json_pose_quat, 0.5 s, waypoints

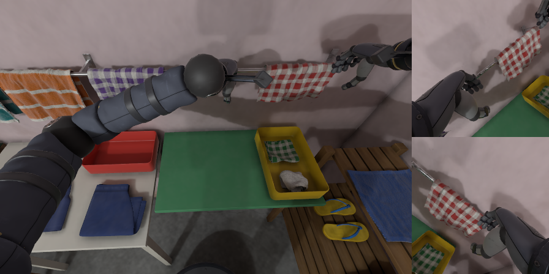R 614 -397 1220, 29 4 -96, 95 15 29, 46, tips 15 17 124, 21 77 125, 4 77 125, -13 78 122, -28 80 109. L 577 -70 1201, 32 -19 -93, -91 20 -35, 46, tips 15 -16 124, 21 -77 125, 4 -77 126, -12 -77 121, -27 -80 110. Base. Head 0 50. Camera 128 0 1529, 64 0 -77, 0 -100 0
{"right": {"position": [0.614, -0.397, 1.220], "rotation": [0.095, 0.644, 0.751, 0.111], "gripper": 0.046, "thumb": [0.015, 0.017, 0.124], "index": [0.021, 0.077, 0.125], "middle": [0.004, 0.077, 0.125], "ring": [-0.013, 0.078, 0.122], "little": [-0.028, 0.080, 0.109]}, "left": {"position": [0.577, -0.070, 1.201], "rotation": [0.066, -0.608, 0.771, -0.177], "gripper": 0.046, "thumb": [0.015, -0.016, 0.124], "index": [0.021, -0.077, 0.125], "middle": [0.004, -0.077, 0.126], "ring": [-0.012, -0.077, 0.121], "little": [-0.027, -0.080, 0.110]}, "base": [0.000, 0.000, 0.000], "head": [0.000, 0.874]}

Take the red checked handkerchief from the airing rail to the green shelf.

{"right": {"position": [0.682, -0.399, 1.245], "rotation": [0.097, 0.644, 0.751, 0.112], "little": [-0.028, 0.079, 0.109]}, "left": {"position": [0.667, -0.208, 1.242], "rotation": [0.087, -0.667, 0.713, -0.197], "gripper": 0.045, "thumb": [0.015, -0.017, 0.124], "index": [0.021, -0.076, 0.125]}, "head": [0.002, 0.874]}
